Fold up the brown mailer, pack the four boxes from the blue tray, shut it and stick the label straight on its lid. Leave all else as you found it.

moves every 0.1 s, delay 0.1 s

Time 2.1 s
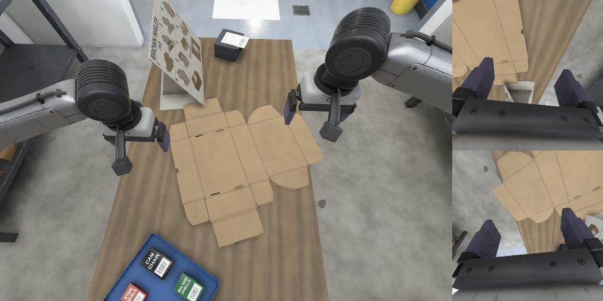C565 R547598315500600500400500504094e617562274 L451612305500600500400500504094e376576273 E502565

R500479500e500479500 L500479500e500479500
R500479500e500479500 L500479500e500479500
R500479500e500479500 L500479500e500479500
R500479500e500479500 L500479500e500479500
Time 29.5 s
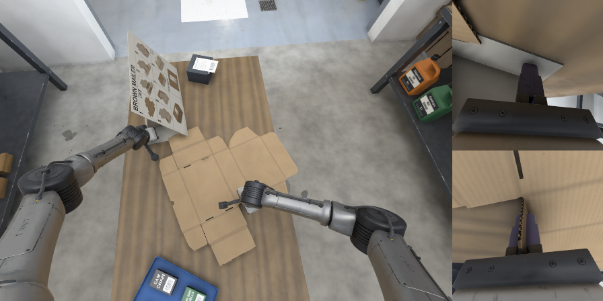C568 R520713279496600503457496590002e594639250 L414716354504588548405519474000e399622271 E503568

R514503491e503497501
hold
hold
R512504491
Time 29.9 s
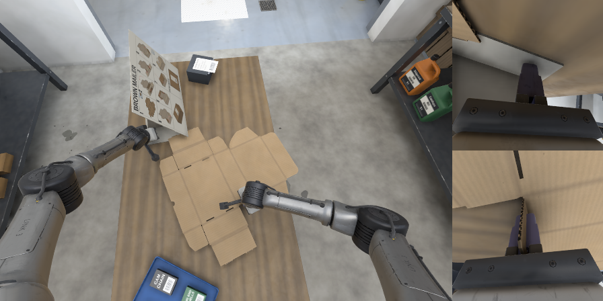C568 R521713279496600503456496590002e595638251 L414716354504587549405519474000e399622271 E503568

hold
hold
hold
hold
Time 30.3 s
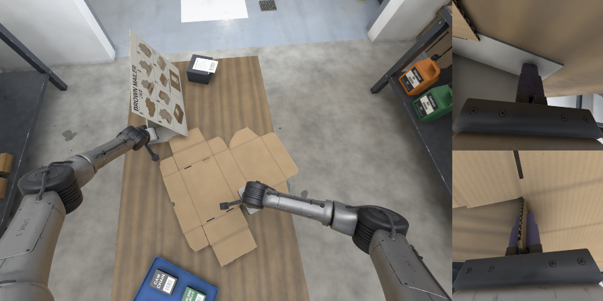C568 R521713278496600503456496590002e595638251 L414716354504587549405519474000e399622271 E503568

hold
hold
hold
hold
